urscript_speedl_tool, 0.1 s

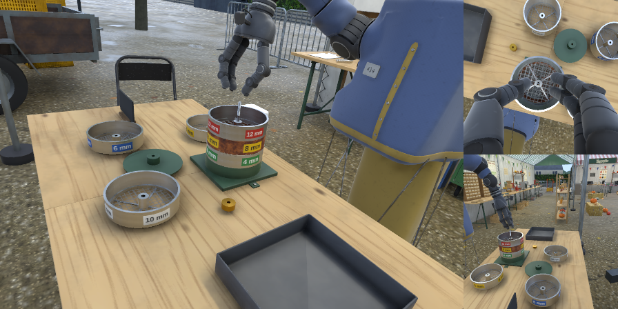R 36 197 766, -22 95 -23, -71 0 70, 35, tips 0 -30 176, 15 28 178, -15 28 178. Camera 445, 4 46 88, 100 -9 0

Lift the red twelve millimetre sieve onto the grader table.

speedl(in_tool([-0.019, -0.007, 0.008, 0.00, 0.00, 0.00]), a=5)
rq_move(196)
set_thumb([0.000, 0.000, 0.000])
set_index([0.000, 0.000, 0.000])
set_middle([0.000, 0.000, 0.000])
